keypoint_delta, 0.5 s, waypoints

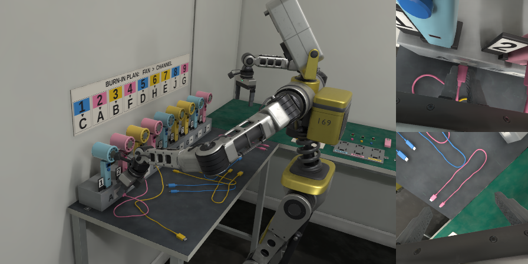R 268 582 1835, 0 100 0, -46 0 89, 110. L -238 763 1205, -44 87 22, 45 0 89, 16. Base. Camera 808, 2 39 92, 100 -6 0

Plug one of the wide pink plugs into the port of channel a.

R499500500500501500500501500 L493500503490498488504498516
